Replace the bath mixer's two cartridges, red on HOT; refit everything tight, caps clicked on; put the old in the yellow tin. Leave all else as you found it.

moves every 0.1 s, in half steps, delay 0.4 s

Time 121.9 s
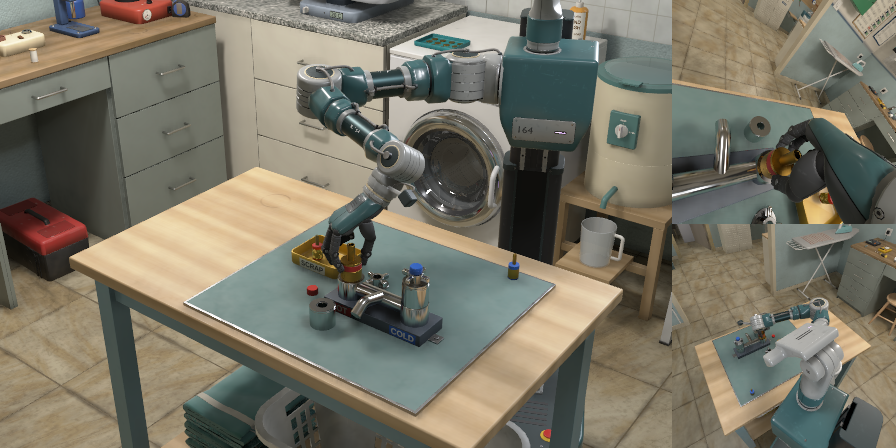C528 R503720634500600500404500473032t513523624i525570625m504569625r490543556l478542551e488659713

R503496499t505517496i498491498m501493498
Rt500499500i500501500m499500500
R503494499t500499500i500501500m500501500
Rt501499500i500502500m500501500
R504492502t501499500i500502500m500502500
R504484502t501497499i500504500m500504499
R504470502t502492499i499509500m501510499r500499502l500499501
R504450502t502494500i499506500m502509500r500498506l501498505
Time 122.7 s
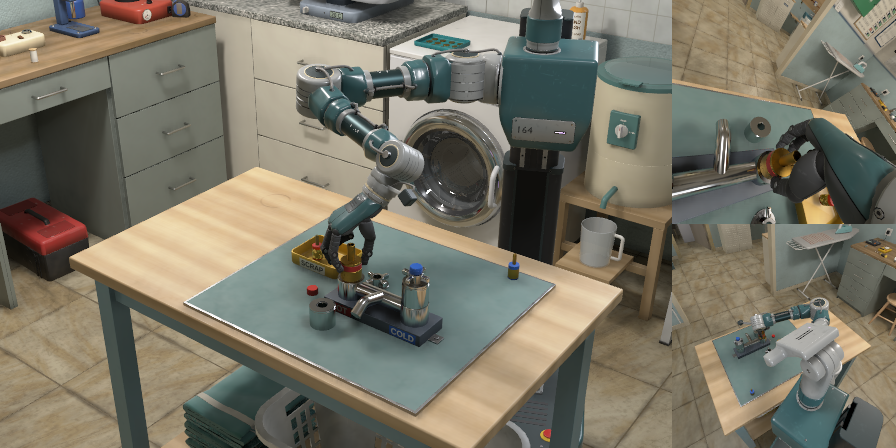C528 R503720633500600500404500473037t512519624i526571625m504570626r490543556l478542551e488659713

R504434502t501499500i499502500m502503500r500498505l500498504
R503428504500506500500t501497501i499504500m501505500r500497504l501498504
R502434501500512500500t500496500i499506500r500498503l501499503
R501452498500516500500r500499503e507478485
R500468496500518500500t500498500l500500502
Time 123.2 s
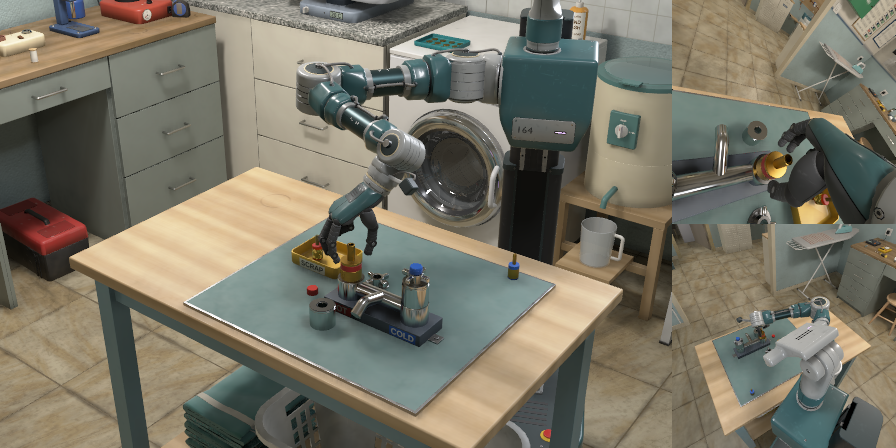C528 R503712633500600500404500473052t514513624i525579625m505580625r490541560l478540554e487657713

R495488491500520500500
R489504486500524500500r500501501l500500501
R481522475502530501500r500501501l500500501
R473534468502536501500r500501501
R471544462500538500500r500500501
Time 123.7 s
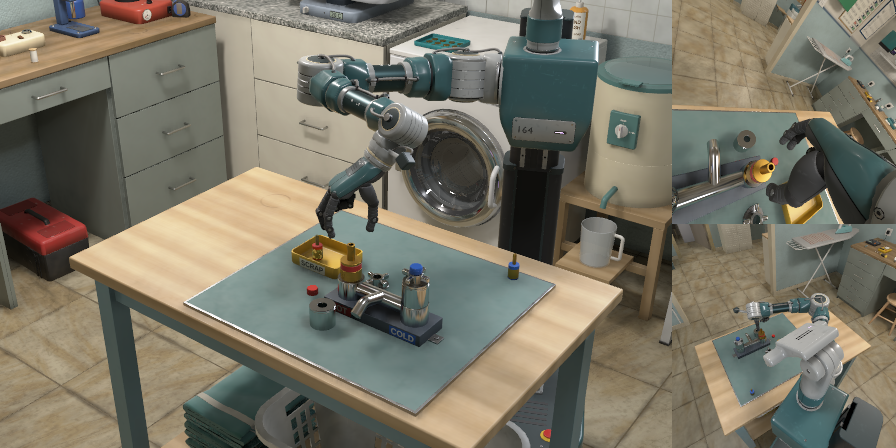C528 R502700632500600499401500486061t515509624i524585625m506584625r490539564l479539558e489652710

R469548461500538500500
R469550461499538502500
R469548461499538502500
R473548468499536502500
R479546475500536500500
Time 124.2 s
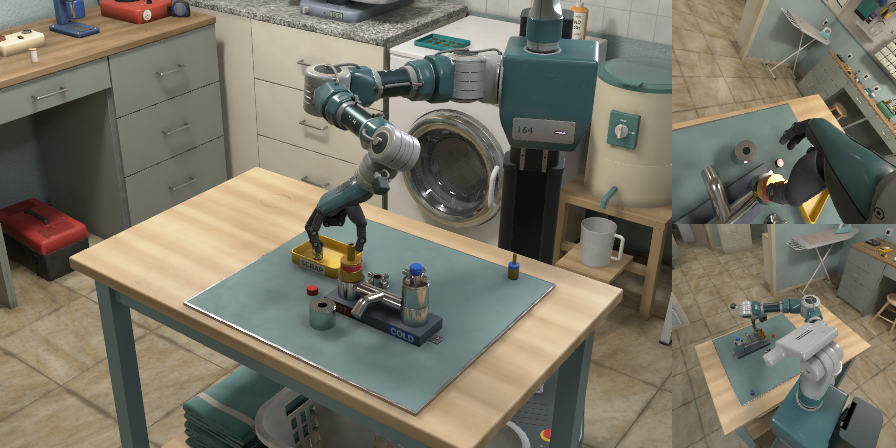C528 R496707625500600500401500512061t515509624i524585625m506584625r490540566l478539559e492655701

R488550483500532500500e530522459
R495548491499528502500
R499540497499518502500
R502528501497510501500
R501516503498504499500
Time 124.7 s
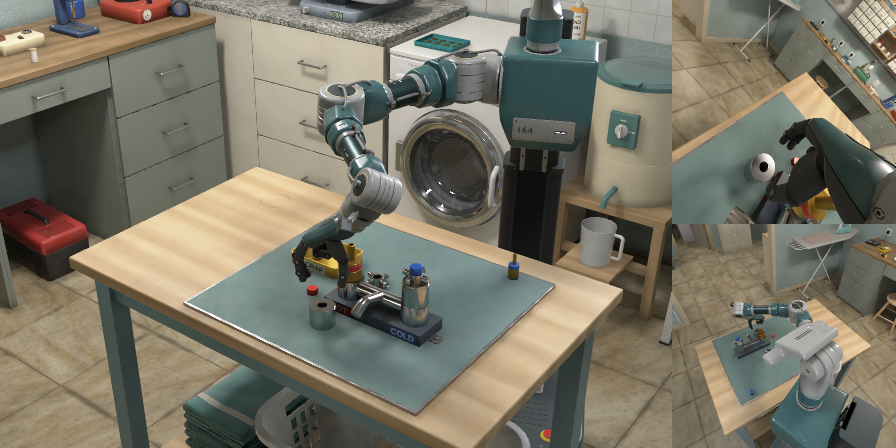C528 R489720617500600500410500543061t515509624i524585625m506584625r490540566l478539559e499661689

hold
hold
hold
hold
hold
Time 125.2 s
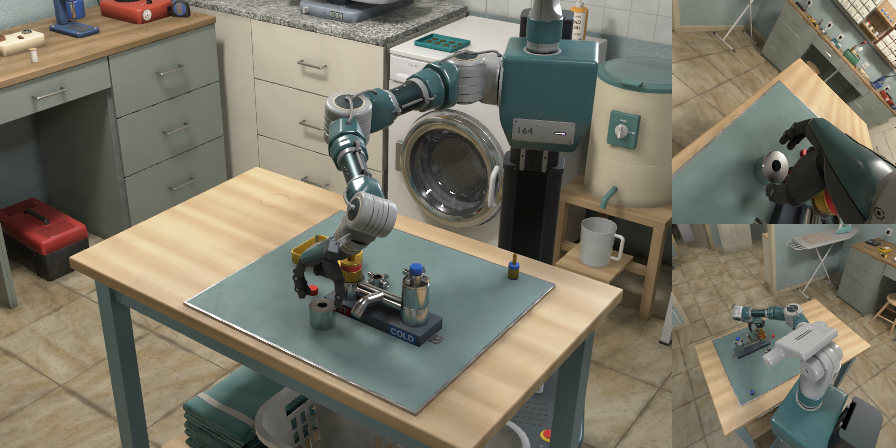C528 R488728616500600500415500553061t515509624i524585625m506584625r490540566l478539559e503665684

hold
R505504504
R506512505
R506522507
R504528506t500502500i500497500m500498500
R503526504t500505500i500498500
R504520502t500502500
R504510502t500503500i500498500m500498500
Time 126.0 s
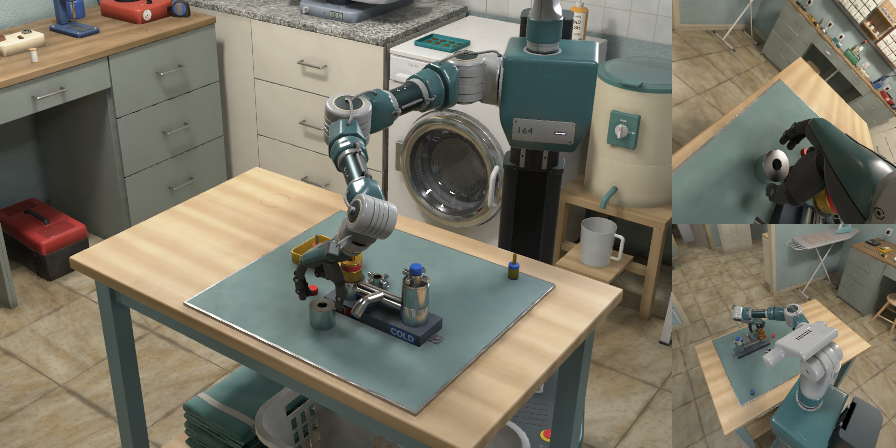C528 R489730616500600500415500553061t515509624i524585625m506584625r490540566l478539559e503666685

R503502504501500503500t500499500i500499500m501500500
hold
Rt500504500i500495500m500495500
Rm500495500
Rt500505500i500495500m500495500
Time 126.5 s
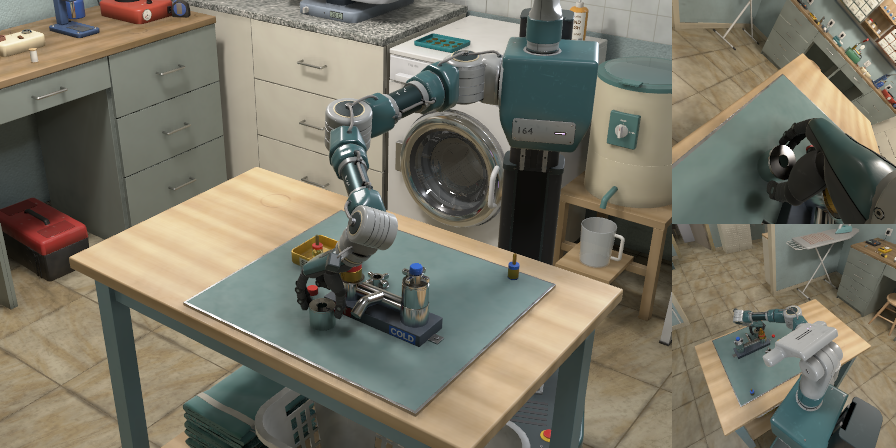C528 R489735617500600500415500553055t515512624i524582625m506582625r490540566l478539559e503669684

Rt500504500i500495500m500495500
Rt500501500i500499500m500499500
Rt500505500i500498500m500499500r500501499
Rt501510499i499497499m500497499r500500497l501501498
Rt501511499i499496499l501501497
Rt501511498i499494499m500494498r500500497
Rm500494499r500500497l501500498
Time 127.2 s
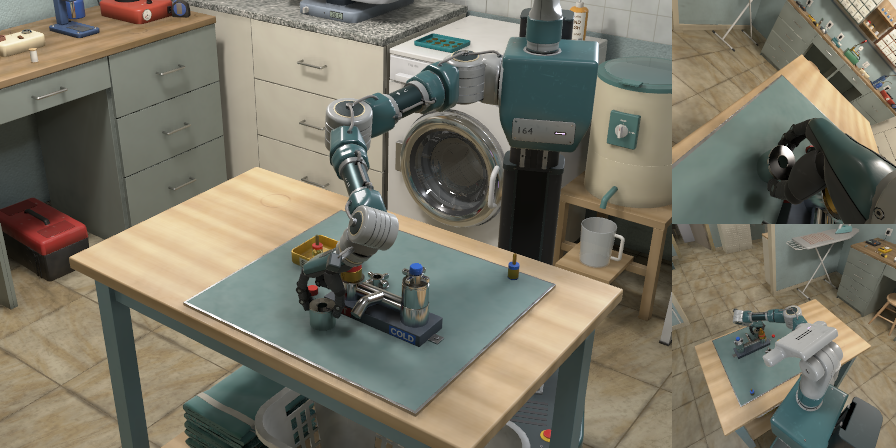C528 R489735617499600500415499553047t515515625i524577626m507577625r490540566l478539559e503668684

Rl500500498
Rr500500497l500500498
hold
R502496501t500512499r499500497l500501498
R502486501t500513498i500493499m500494498r499501498l500501498
R504468502500496500500l500501498
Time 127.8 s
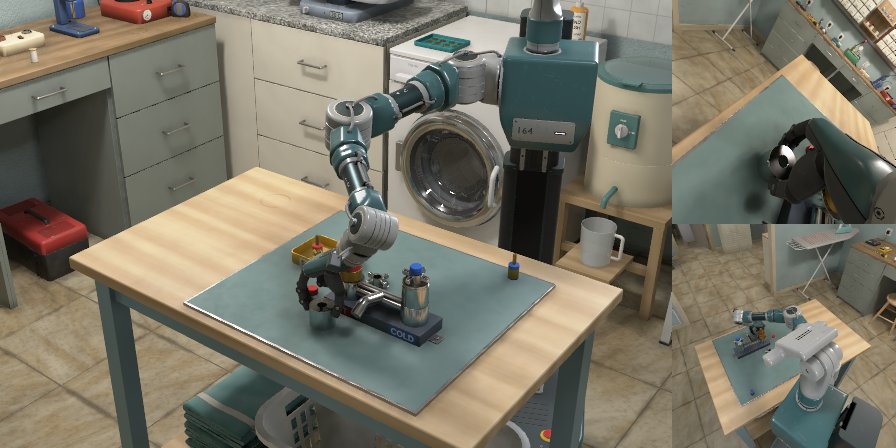C528 R489735617499600500415499553045t515516624i523576625m507577625r491540561l479539555e503668684

R504438502500486500500r500501499
R504412502500474500500t501513498r500501499l500501499e480454524
R503392504500464500500m499493499r500501499l500501499e477442531
R507388508500462500500
R519396522500462500500
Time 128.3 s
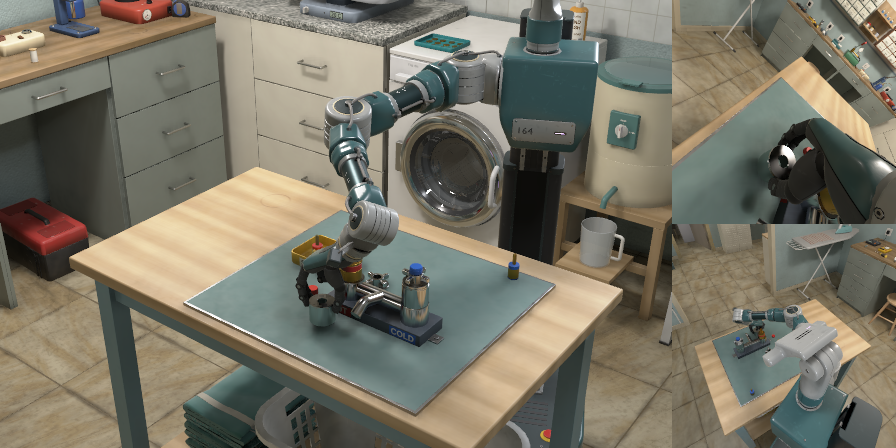C528 R489729617499600500413499550045t515517624i524576625m507576625r490541557l478541552e502666685

R533408538500462500500r500502499
R549422556500460500500
R556430564500462500500e470466563
R550446559501466498500e478462556
R539468545501472498500e483474545
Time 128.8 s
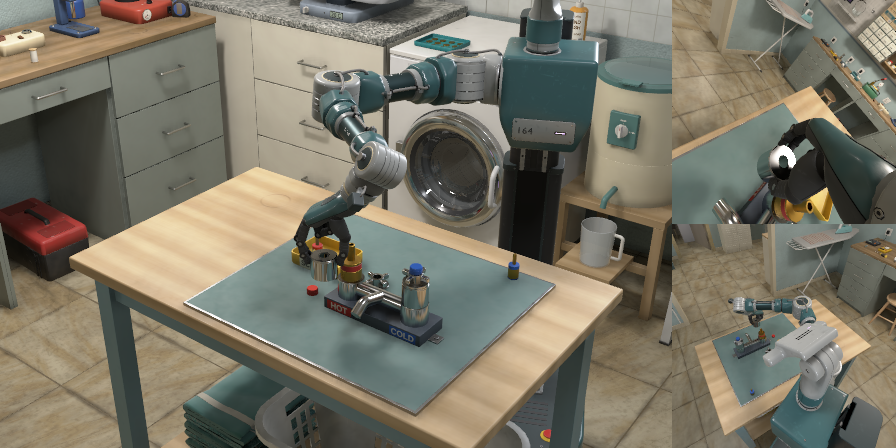C528 R492704620499600500402499521045t515517624i524576625m506576625r490542556l478542551e495654696

R525502527501478498500e487498532
R514524513500482500500e490512522
R506550505500488500500e495516511
R505560504500492500500
R503556504
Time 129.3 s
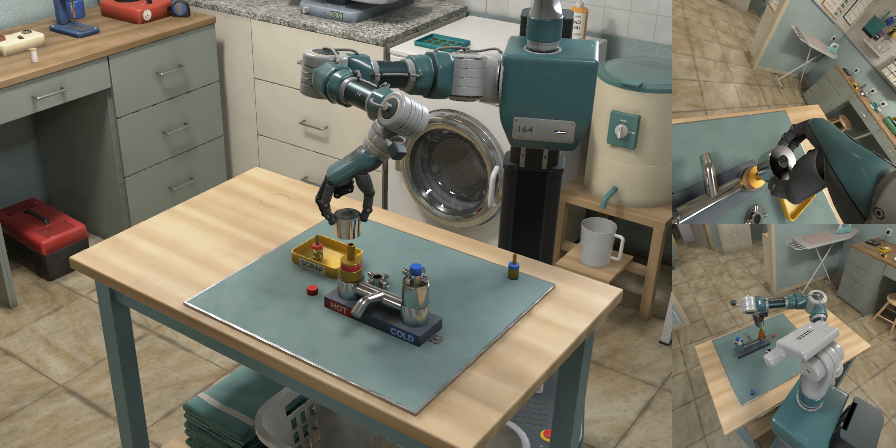C528 R502693632499600500400499495045t515517624i524576625m506576625r490543556l478542551e491647707

R501538503
R502520501500500500500
hold
hold
hold
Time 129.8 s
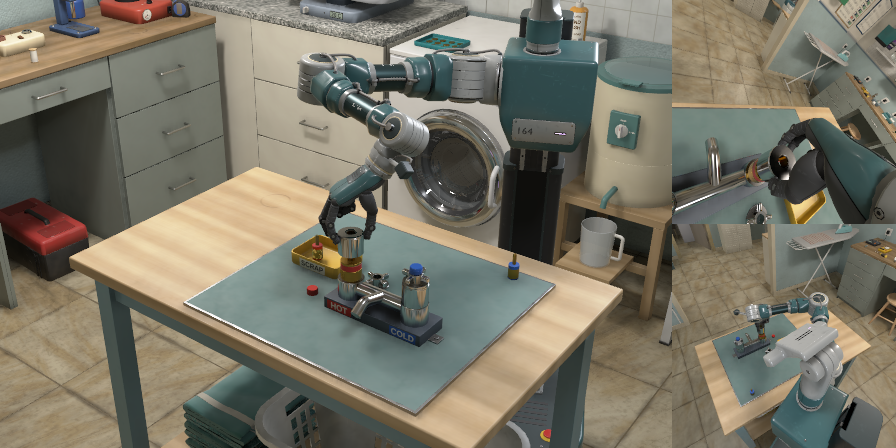C528 R503705633500600500401500486045t515517624i524576625m506576625r490543556l478542551e489651710

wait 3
R504500502
R504504502
R504508502
R503510504t502514498i499493499m501493498
R504510502
R504510502
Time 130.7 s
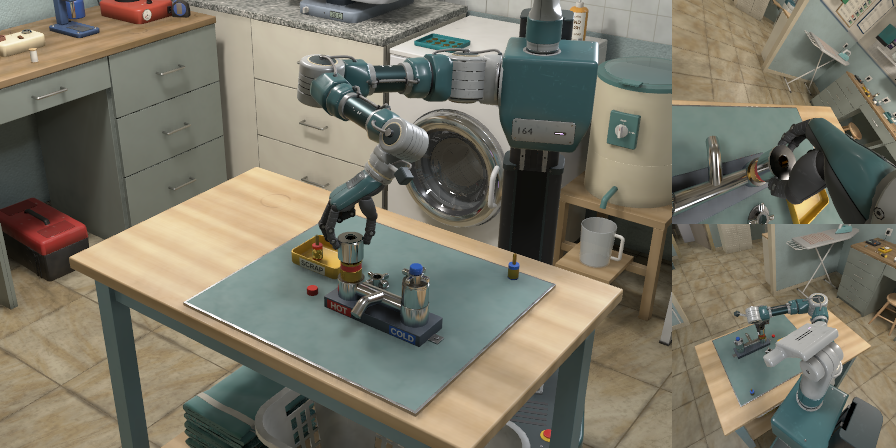C528 R503707633500600500401500486045t515517624i524576625m506576625r490543556l478542551e489652710

R502508501
R502508501
R502508501
R504510502
hold
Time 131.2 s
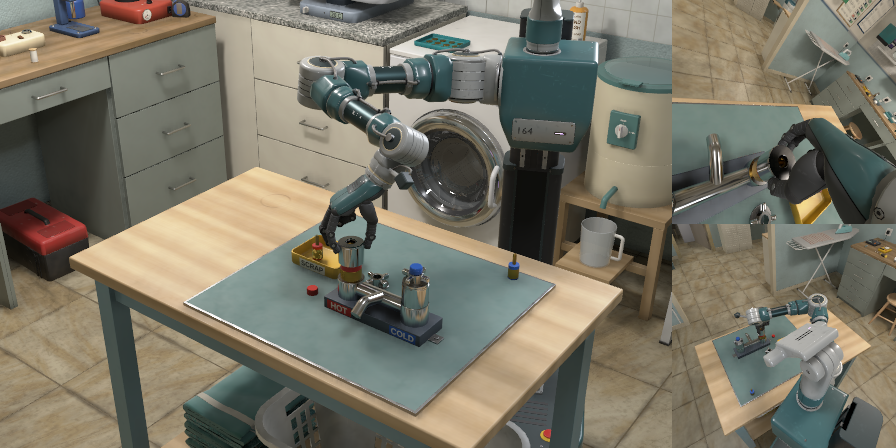C528 R503710633500600500401500486045t515516624i524576625m507576625r490543556l478542551e489653710

R504502502
hold
hold
R502506501
R502514501
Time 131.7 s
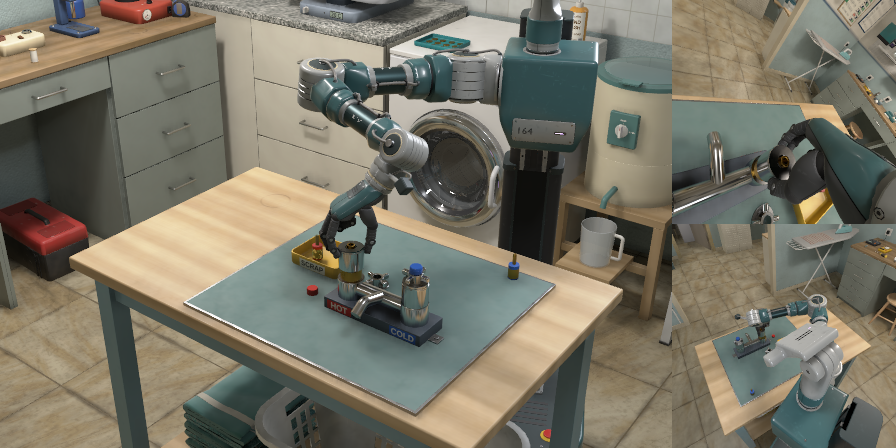C528 R503712633500600500401500486045t515516624i524576625m507576625r490543556l478542551e489654709

R501522503
R501524503
R502522501
R504516502
hold
hold
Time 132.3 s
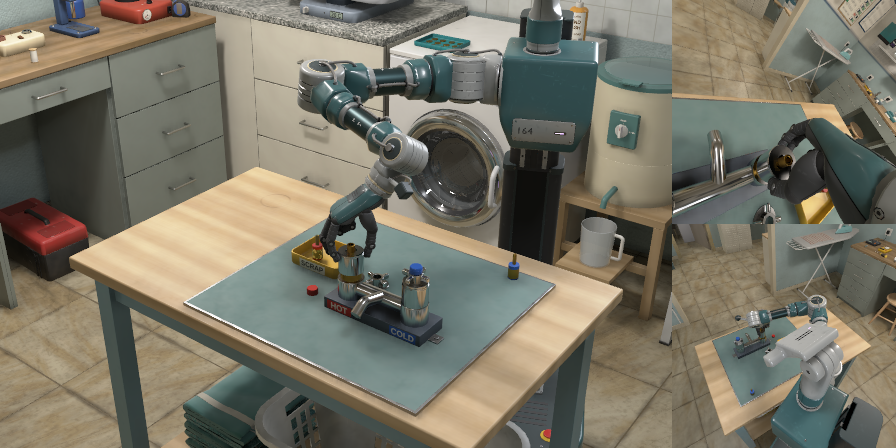C528 R503715633500600500401500486045t515516624i524576625m507576625r490543556l478542551e489655709

R502498501
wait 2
Rt500507499i499497499m500497499
R502496501t501500500i500499500m500499500
Rt500499500i500501500m500501500
R502494501t500499500i500502500m500502500
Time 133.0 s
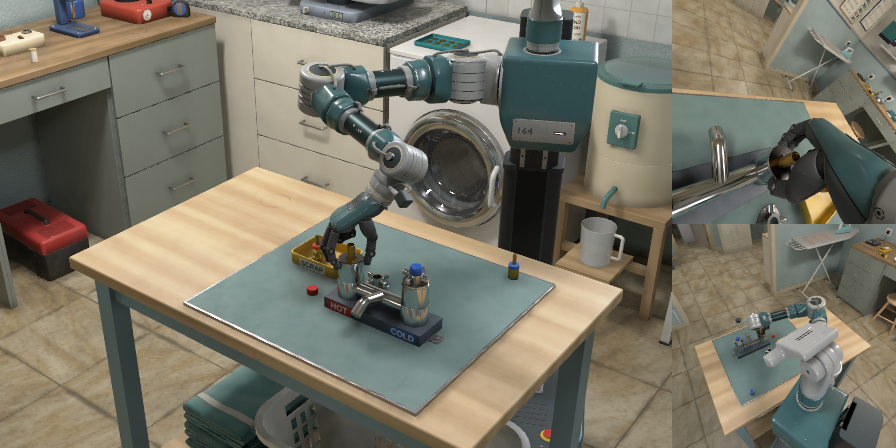C528 R503719633500600500401500486045t515516624i524576625m507576625r490543556l478542551e489657709

R504486502t500498500i500503500m500502500
R504472502t500501500i500501500m500501500
R504452502500504500500t500501500m500499500e503478499
R503438504500508500500t500501500i500499500m500499500r500499501l500499501
R507440508500512500500r500499502l500500503
R513458515500512500500r500498506l500499503
R523490526500514500500m499501500r500499504l501498506
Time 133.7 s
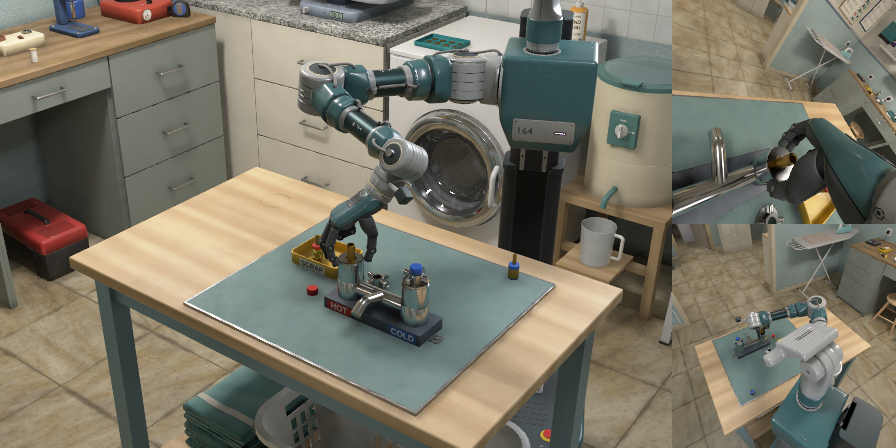C528 R503715633500600500401500486050t515514624i524579625m507579625r490543556l478542551e489655709

R532520539502516501500r500498507
R541548554502520501500r500499505l500500503
R546562561500520500500r500499503l500500502
R546570561500520500500r500500502
R540572552500520500500e502526492
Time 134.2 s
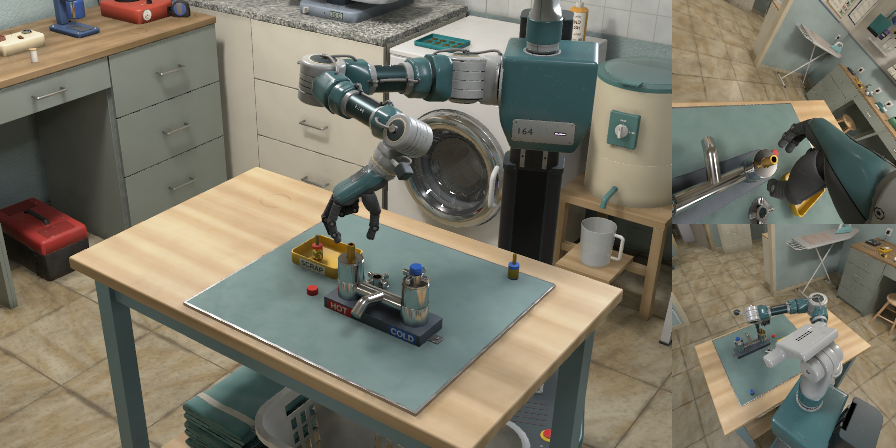C528 R506706637500600500400500497049t515515624i524578625m506578625r490541561l478540556e489652709

R527574532502518501500
R513574515502516501500
R505560504500510500500
R501538503500506500500
R503516504
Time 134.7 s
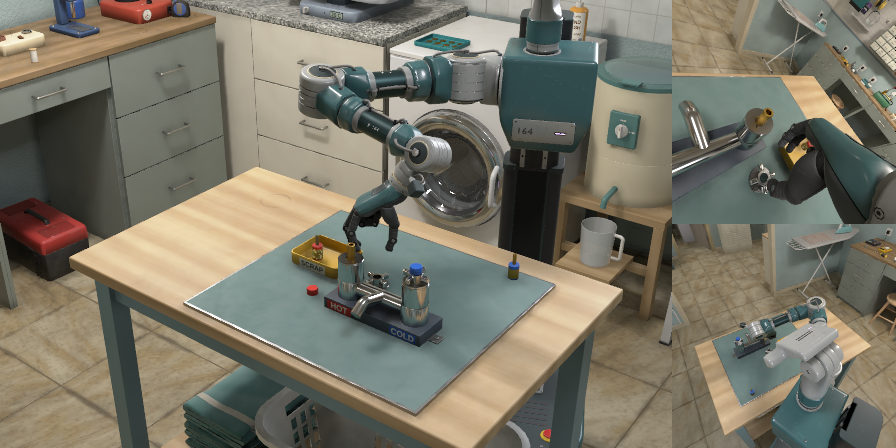C528 R515720649500600499401500513049t515515624i524578625m506579625r490540566l478539559e489658708

R504504502
hold
hold
hold
hold
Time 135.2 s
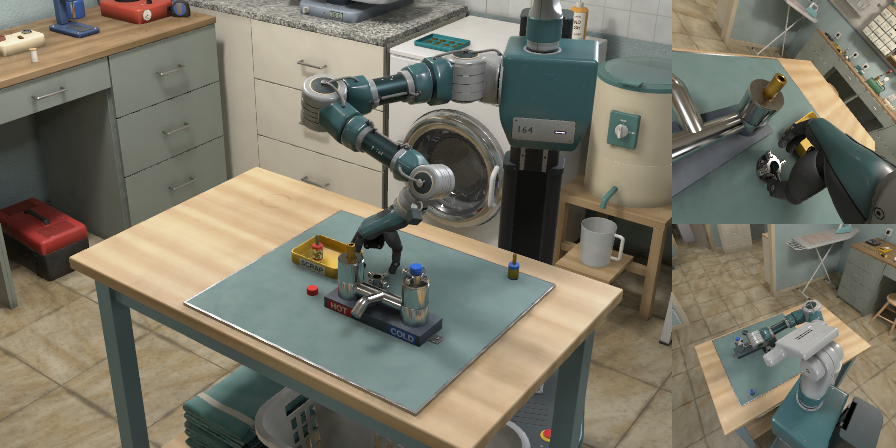C528 R516733651499600500402499521049t515515624i524578625m506579625r490540566l478539559e490663705

hold
R498512504
R497524505t500503500i500498500m500497500
R497532505t500504500m500498500r500500499
R501528503t500508499i499496500m500497499r500500497l501500498
R502518501t500501500i500499500m500499500r499500500l501500501
Rr500500501
hold
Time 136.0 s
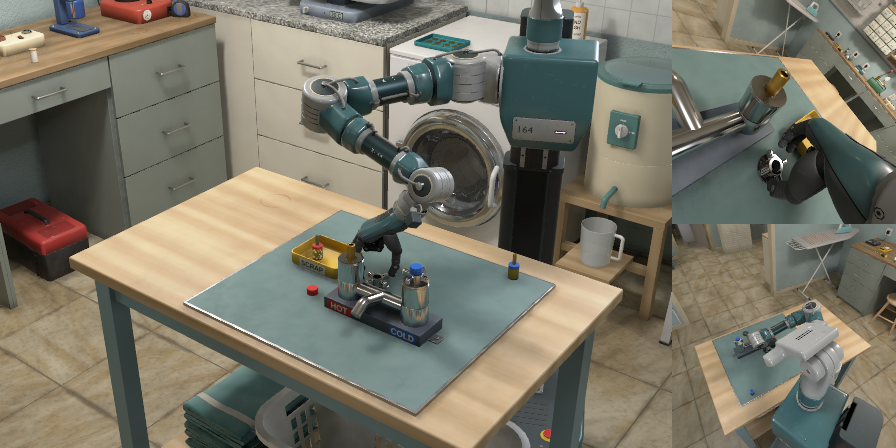C528 R516736651500600500402500521046t516516624i524577625m506577625r490540566l478539559e490665706

R503498504t500502500i500498500m500498500
Rt500505500i500495500m500495500
hold
Rt499504500i500496500m500496500
Rt499504500i500496500m500495500
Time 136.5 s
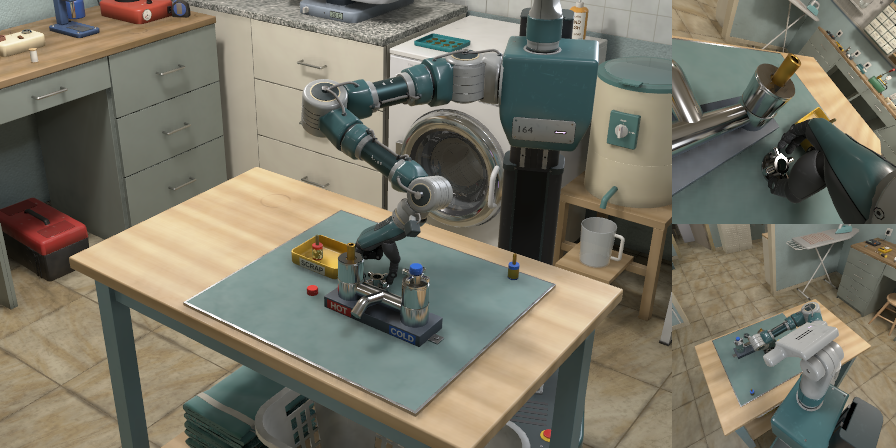C528 R516739651500600500402500521042t515519624i524575625m506575625r490540566l479539560e490666705

Ri500496500
Rt500499500i500495500m501500500
Rt501504499i500499499m500499499l500500499
Rt501509498i499498499m500497499r500500497l500500498
Rt501512497m500496498l500500497
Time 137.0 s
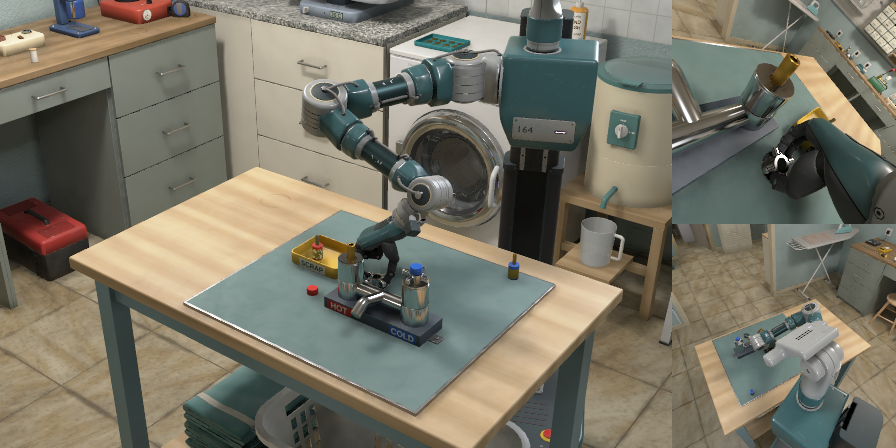C528 R516739652500600500402500521030t515524625i524569625m506569625r490540566l479539560e490666705

Rt501510498i500497500m500496499r500500497
Ri500496499m500495498r500500497l501501497
Ri500495499m499495499r500500497
Rr500500497l501501498
Rr500500497l500500498
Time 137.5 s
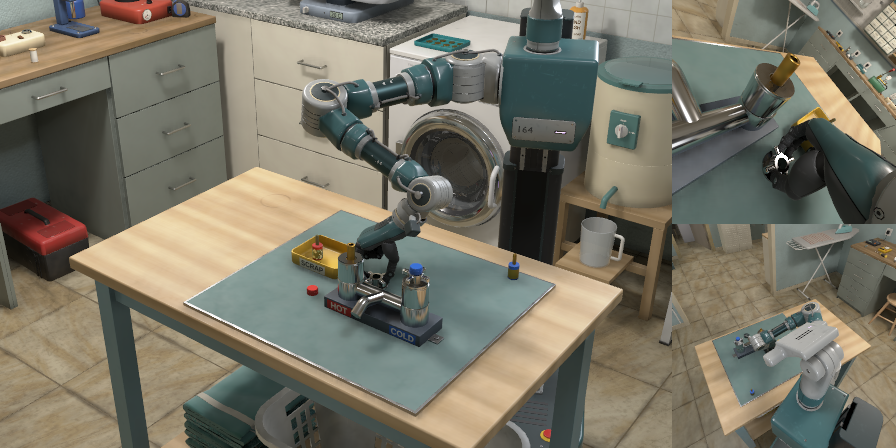C528 R516739652500600500402500521028t515526624i523569625m507569625r490540563l479539557e490666705

hold
R502492501t501514497i499494499m500494498r500501498l500500498
R502480501t501516496i499493498m500493497r499501498l500501498e499488502
R502456501500496500500t501516496i499492498m500492497e497478507
R504430502500492500500t501516496i500491498m499491497r499501499e490466517
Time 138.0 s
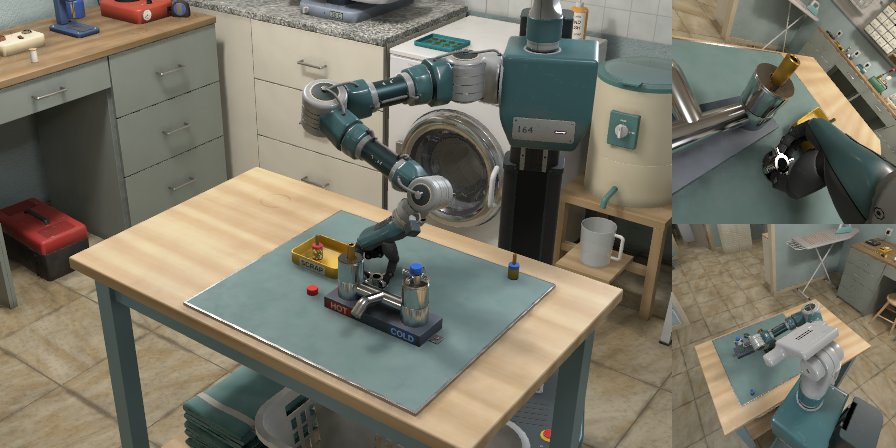C528 R516739652500600500402500521028t515526624i523568625m506568625r491540559l479540554e490666705

R502408501498486499500m499492498l500501499
R499392497500484500500
R490390484500482500500r500501499e493446523
R478398466500482500500e500440513
R466408449500480500500
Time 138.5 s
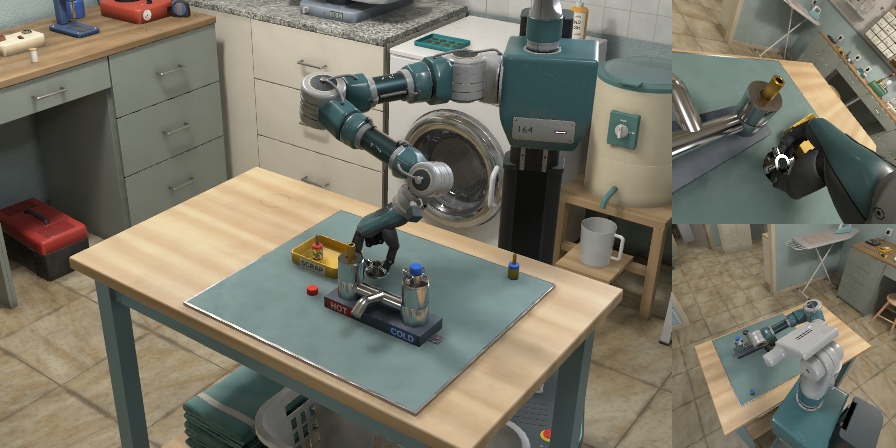C528 R516727651500600500401500516026t515526624i523567625m507568625r490541557l478541552e489660708

R460414439500480500500
R459422441500482500500
R463434447500484500500
R472464461500486500500
R482500476497486501500
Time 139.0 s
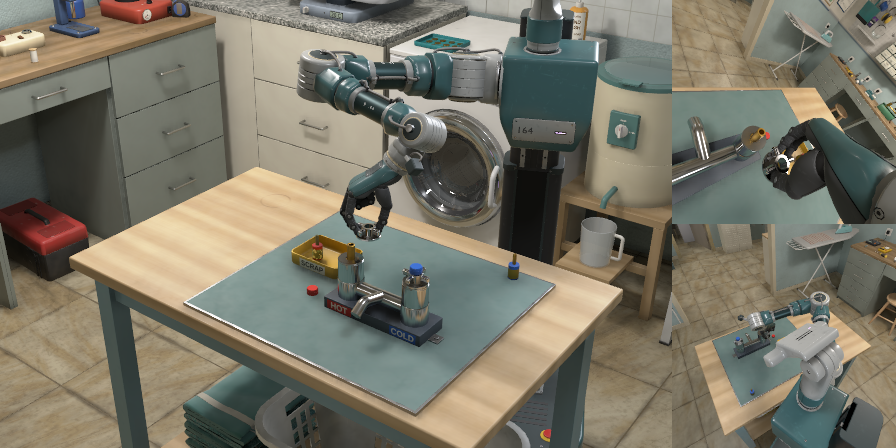C528 R510705644500600500400500501026t515526624i523567625m507568625r490542556l478542551e489650711

R492526489497490501500
R499534497
R502526501500498500500
R504512502e499498502
hold
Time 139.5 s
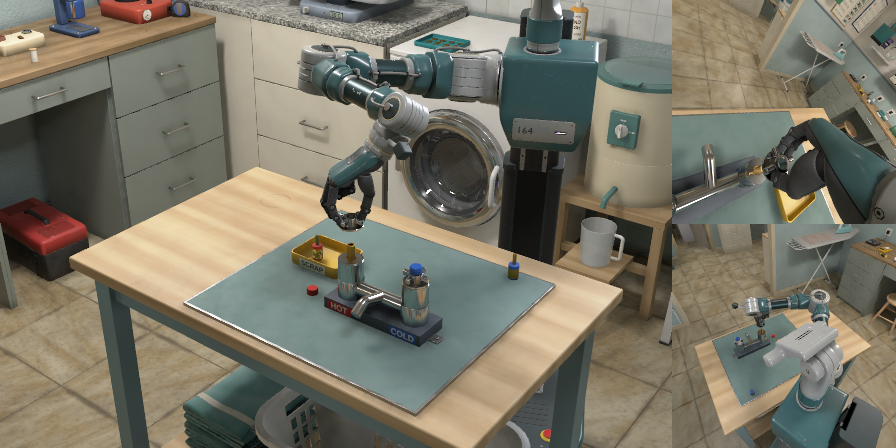C528 R502697633500600500401500487026t515526624i523567625m507568625r490542556l478542551e489647711

hold
hold
hold
hold
hold
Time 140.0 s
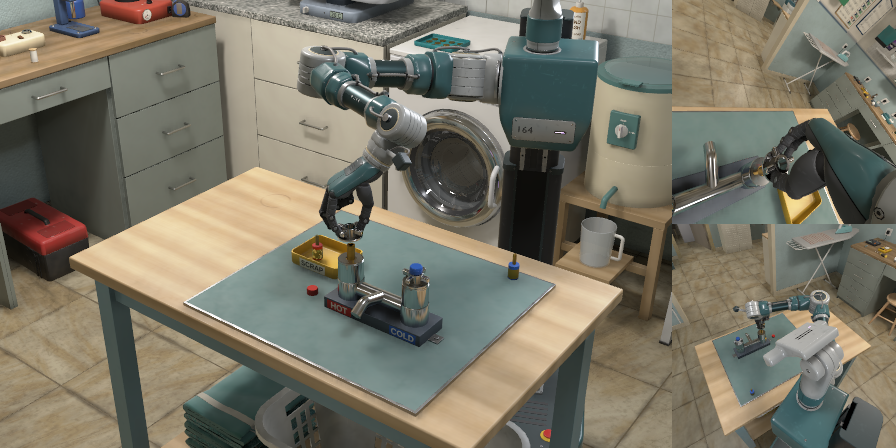C528 R502700633500600500401500486026t515526624i523567625m507568625r490542556l478542551e489647711

R504500502
R507500499
R507502499
R504504500
R502506501
R502508501
R502510501
R504510502
R503510504
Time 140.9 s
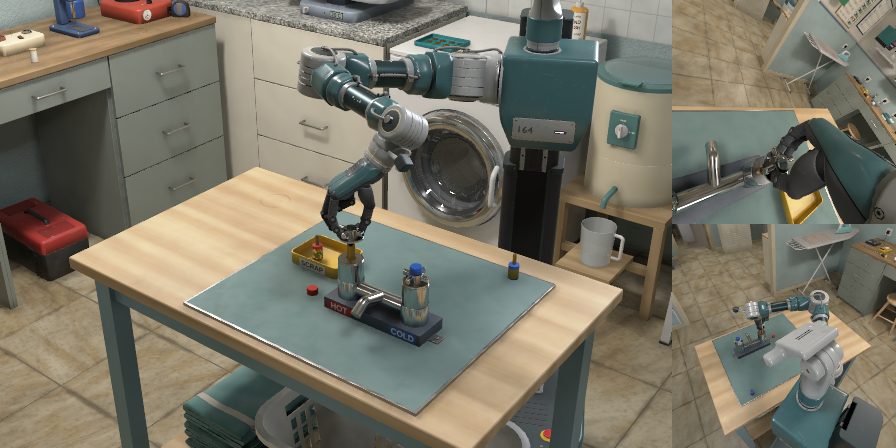C528 R503701633500600500401500486026t515526624i523567625m507568625r490542556l478542551e489648710

R503508504
R502510501
R502508501
R502510501
R504510502
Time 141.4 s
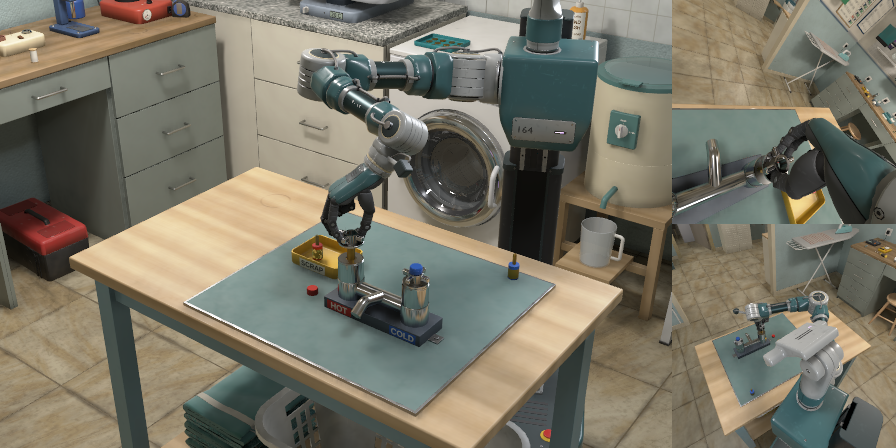C528 R503704633500600500401500486026t515526624i523567625m507568625r490542556l478542551e489649710

R504508502t503516496i500493498m499491497r500501500
hold
hold
hold
R502510501
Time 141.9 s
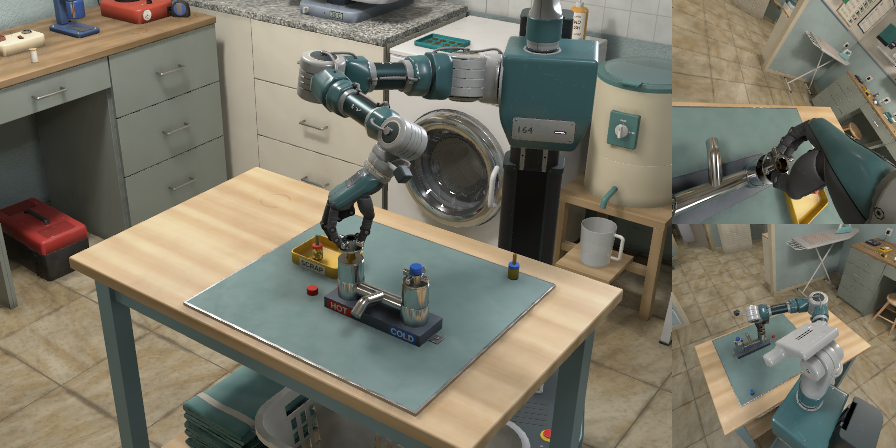C528 R503707633500600500401500486026t515526624i523567625m507568625r490542556l478542551e489650710

R502520501
R502526501
R504520502
R504512502
R504504502
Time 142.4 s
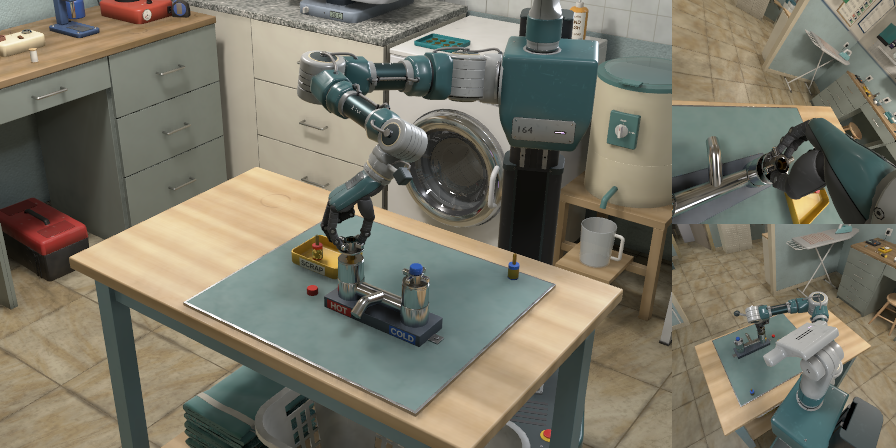C528 R503708633500600500401500486026t516526624i524567625m506567625r490543556l478542551e489651709

hold
hold
hold
Rt501513497i500495499m499494498
R502498501t500504499i500498499m500498499
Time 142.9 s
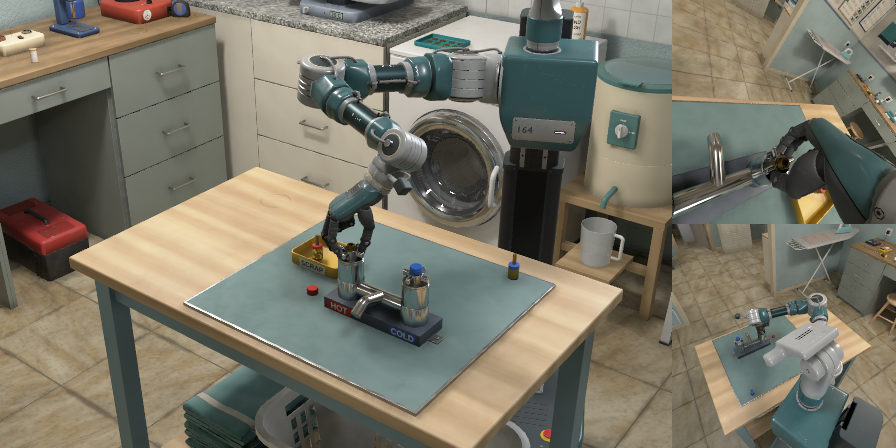C528 R503712633500600500401500486026t516526624i524567625m506567625r490543556l478542551e489652709

R502496501t500499500i500501500m500501500
R502494501t500499500i500501500m500501500
R504484502t500499500i500502500m500502500
R504474502i500501500m500501500
R504458502499494502500t500499500i500502500m500501500
R501450503499486502500i500501500m500501500r500499501l500499501e496480518
R495458506500484500500r500498504l500500503
R489478510500484500500i500501500m500501500r500499503l500499504
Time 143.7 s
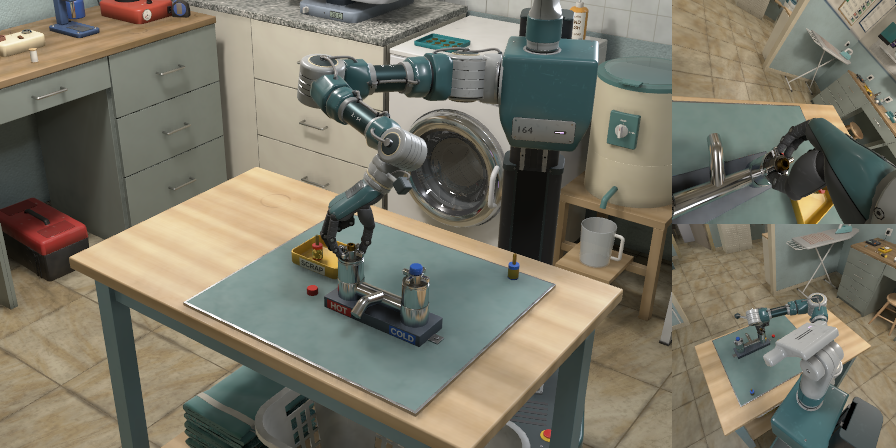C528 R503710633500600500401500486031t515523624i524569625m507570625r490543556l478542551e489651709

R479502517500480500500r500499507l501497504
R468518522500474500500l501498505
R453534531500468500500
R443546537500466500500r500500502
R439554540498464499500r500500502l500500502
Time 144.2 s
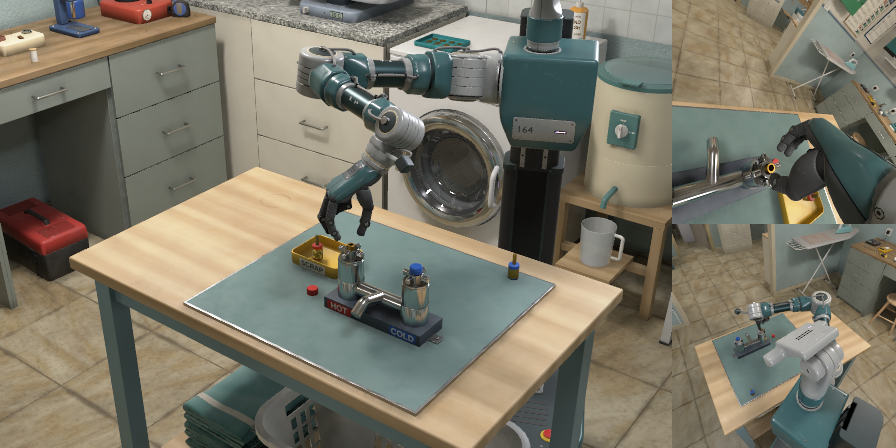C528 R501702633500600500403500477033t515523624i524570625m507571625r490541559l478541554e488649714

R446556536498464499500l500500501
R459564527499464502500
R473570516499466502500
R488572508499468502500
R496568505498472499500
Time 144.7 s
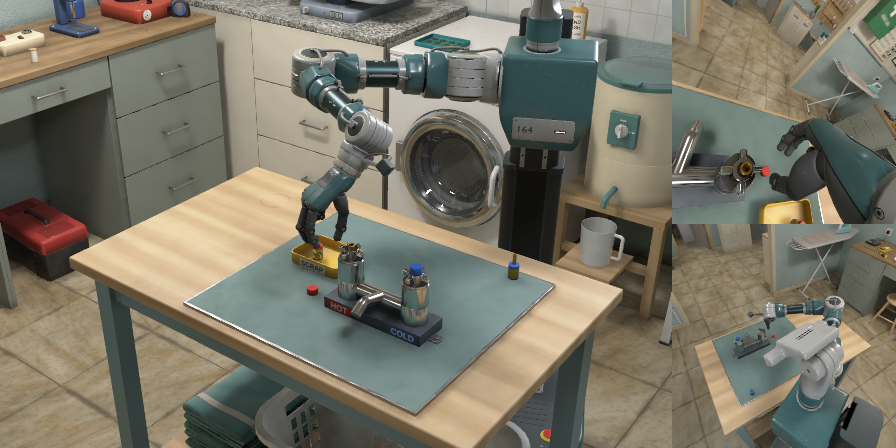C528 R488713642500600500414501449033t515523624i524571625m507571625r490540566l479539559e484657736

R501552503498482499500
R501534503500490500500
R504516502
hold
hold
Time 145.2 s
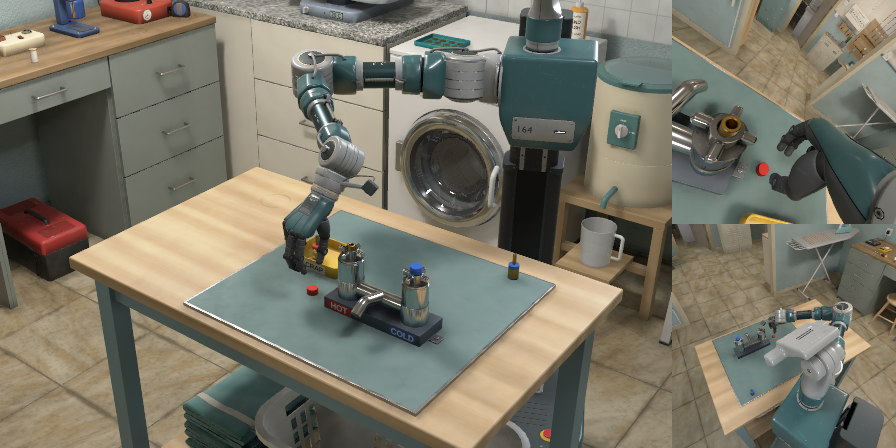C528 R483728645500600500430500429033t515523624i524571625m507571625r490541566l478539559e484660742

hold
hold
hold
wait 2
R504506500
R506514501
